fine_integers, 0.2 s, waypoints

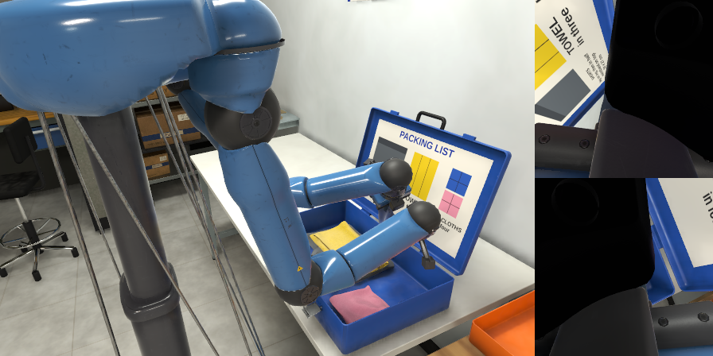R 563 -83 224, 38 55 -75, 92 -21 32, 5. L 562 12 292, 38 55 -75, -92 21 -32, 6. Base. Camera -83 -733 850, 32 84 -43, 92 -38 -7
56282,-8251,22355,-20824,-18561,-10355,540,56195,1221,29244,-16153,18073,2118,625,0,0,0

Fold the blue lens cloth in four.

56058,-7038,21533,-20223,-17564,-10947,0,55982,1581,29291,-15497,17718,3222,451,16,-27,-2
